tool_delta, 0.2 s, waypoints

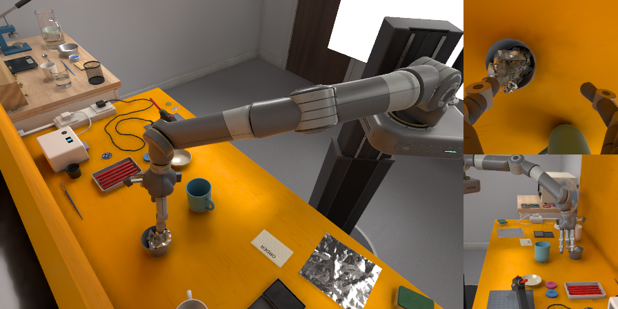R -206 775 552, -15 98 -16, -34 10 93, 110, tips 0 -68 176, 30 125 157, 0 66 178, -30 125 157. Camera 889, 3 68 73, 100 -5 0

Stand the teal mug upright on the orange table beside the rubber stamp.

R491501473497506503500t500500500i500500500m500500500r500500500
